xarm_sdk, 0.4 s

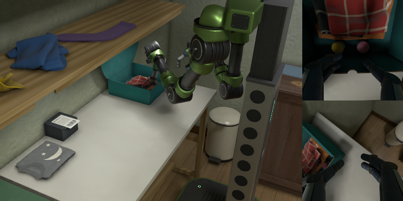R 411 -385 128, 40 -7 -91, -69 -68 -25, 40, tips 0 -29 145, 12 28 147, -12 28 147. L 489 -204 83, 0 0 -100, -13 -99 0, 50, tips 0 34 146, 12 -33 146, -12 -33 147. Base. Camera -304 1533 1040, 38 -78 -49, -89 -45 3
right.set_servo_cartesian([411.1, -385.4, 127.6, -164.7, -18.5, -50.1])
right.set_gripper_position(267)
right.move_thumb(0.0, -28.9, 145.3)
right.move_index(11.5, 28.0, 146.7)
right.move_middle(-11.5, 27.7, 146.9)
left.set_servo_cartesian([488.6, -204.5, 82.6, 179.9, 0.1, -7.4])
left.set_gripper_position(337)
left.move_thumb(0.0, 34.1, 145.9)
left.move_index(11.5, -32.9, 146.4)
left.move_middle(-11.5, -33.2, 146.6)
base.move(0.0, 0.0, 0.0)

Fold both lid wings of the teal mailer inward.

right.set_servo_cartesian([411.2, -385.5, 127.5, -164.7, -18.5, -50.1])
right.set_gripper_position(268)
right.move_thumb(0.0, -28.2, 145.3)
right.move_index(11.5, 28.2, 146.7)
right.move_middle(-11.5, 26.9, 146.8)
left.set_servo_cartesian([493.0, -204.0, 89.5, 180.1, -0.3, -7.4])
left.set_gripper_position(352)
left.move_thumb(0.0, 35.8, 144.9)
left.move_index(11.5, -33.2, 146.5)
left.move_middle(-11.5, -34.2, 146.6)
base.move(-0.1, -0.1, 0.0)
